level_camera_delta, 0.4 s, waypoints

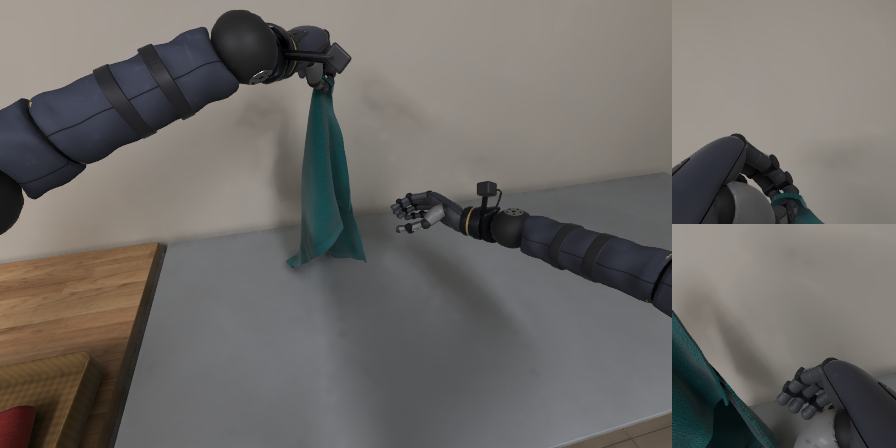R 143 436 544, -90 44 4, -1 -10 100, 49, tips 15 15 124, 21 79 125, 3 79 125, -13 79 122, -28 82 109. L -20 163 581, 21 79 58, -27 62 -74, 0, tips 15 -43 122, 22 -57 125, 4 -56 125, -13 -52 122, -28 -54 109. Base. Head 0 40. Camera 1464, 0 64 77, 100 0 0

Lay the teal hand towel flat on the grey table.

R495497503499500503501t500500500m500500500r500500500l500500500 L500499500t502489496i499509497m500503498r500500500l500500500 B500500500
